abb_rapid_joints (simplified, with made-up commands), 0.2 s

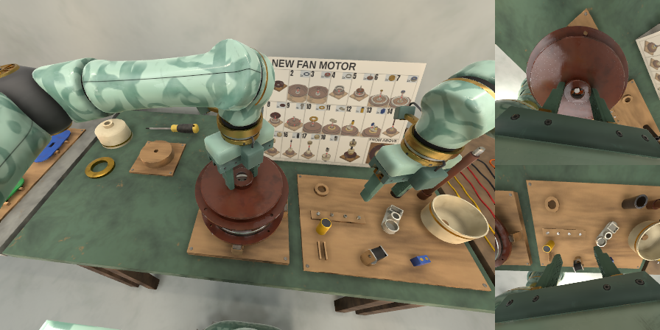R joints 97 59 -86 125 -127 114 13, 410 -245 144, 1 0 -100, 26 -97 0, 60. L joints 97 22 -83 111 130 -119 -10, 411 44 158, 0 0 -100, 65 -76 0, 47. Torso joints 288. Base. Head 6 50. Camera 163 7 494, 64 6 -77, 10 -100 0
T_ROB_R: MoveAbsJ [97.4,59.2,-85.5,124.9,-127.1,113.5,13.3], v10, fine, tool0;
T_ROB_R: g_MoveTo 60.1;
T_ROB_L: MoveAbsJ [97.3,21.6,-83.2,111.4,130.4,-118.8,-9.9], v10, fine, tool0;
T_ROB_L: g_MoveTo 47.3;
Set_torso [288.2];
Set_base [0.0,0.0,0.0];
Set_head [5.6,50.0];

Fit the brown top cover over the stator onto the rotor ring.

T_ROB_R: MoveAbsJ [97.1,59.1,-85.7,124.8,-127.2,113.3,13.3], v10, fine, tool0;
T_ROB_L: MoveAbsJ [92.8,21.8,-82.6,110.9,127.0,-118.7,-11.1], v100, fine, tool0;
T_ROB_L: g_MoveTo 37.1;
Set_torso [289.7];
Set_base [0.1,0.2,0.0];
Set_head [5.7,50.1];
